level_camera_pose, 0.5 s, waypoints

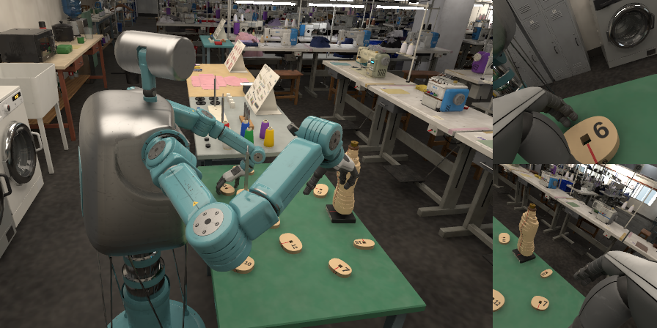R 221 443 757, -13 95 28, 91 0 42, 96, tips 15 -11 123, 21 103 125, 4 104 125. L -51 845 1390, -18 95 26, 84 1 54, 76, tips 15 -1 125, 21 -93 126, 4 -92 125. Base. Camera 866, 2 46 89, 100 -4 0
R555611439487595528591500542096t500500500i500500500m500500500 L487711597482595526584501554076t500500500i500500500m500500500 B500500500

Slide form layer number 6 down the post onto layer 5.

Rt500499500i500502499 L487712597483595526584501554042t501472498i500519499m500513499
